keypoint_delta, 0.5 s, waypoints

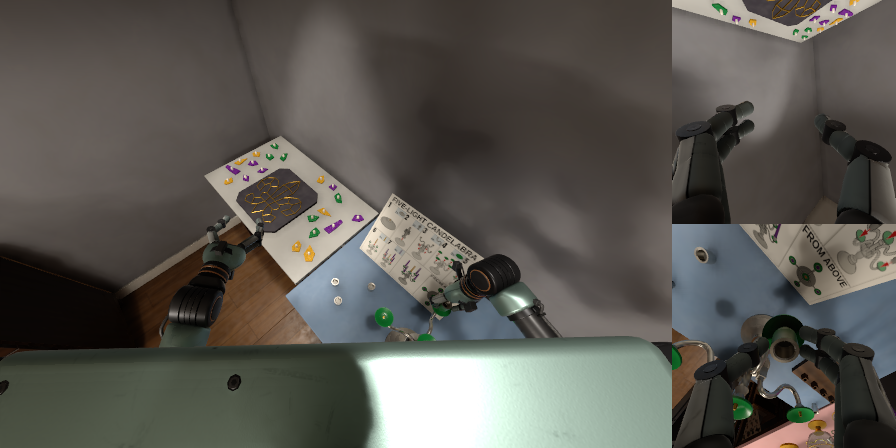R 324 687 155, -2 100 -3, 100 2 3, 33, tips 0 -25 146, 12 25 147, -12 24 147. L -252 506 325, 6 25 97, -98 -17 10, 68, tips 0 43 146, 12 -41 147, -12 -42 147. Base. Camera 1683, 0 84 54, 100 0 0

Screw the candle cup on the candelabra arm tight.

R500500499527500451474502550t500501500i500500500m500500500 L500500500497499500506500499t500500500i500500500m500500500 B500500500
